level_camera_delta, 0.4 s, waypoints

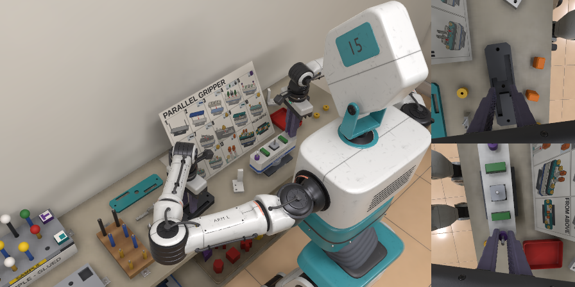R 268 1120 1078, 0 100 -1, -45 1 89, 17. L -90 1165 790, 0 100 1, 73 0 -68, 30. Base. Camera 2070, 0 74 67, 100 0 0

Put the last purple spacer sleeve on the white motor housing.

R500507500500500500483 L500500500 B500500500
